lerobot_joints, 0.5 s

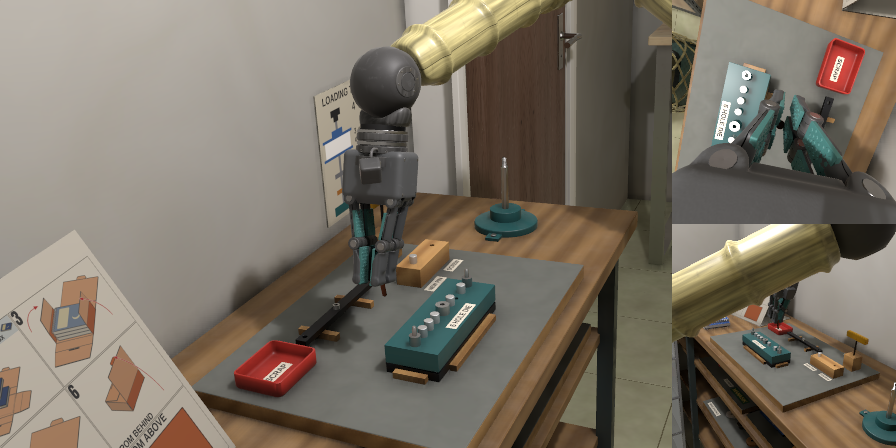R joints 125 32 65 111 -57 -59 -23, 650 29 134, 0 30 -95, 100 0 -1, 11. Torso joints 519. Base. Camera 190 883 568, 48 -80 -36, -87 -48 -10
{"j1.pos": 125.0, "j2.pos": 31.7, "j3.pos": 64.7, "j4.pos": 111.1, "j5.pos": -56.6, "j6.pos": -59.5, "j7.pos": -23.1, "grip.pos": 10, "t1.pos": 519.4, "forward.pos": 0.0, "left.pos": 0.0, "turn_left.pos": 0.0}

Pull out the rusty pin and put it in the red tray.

{"j1.pos": 122.5, "j2.pos": 14.2, "j3.pos": 63.6, "j4.pos": 93.0, "j5.pos": -56.2, "j6.pos": -68.8, "j7.pos": -23.6, "grip.pos": 0, "t1.pos": 518.4, "forward.pos": 0.1, "left.pos": 0.0, "turn_left.pos": 0.0}
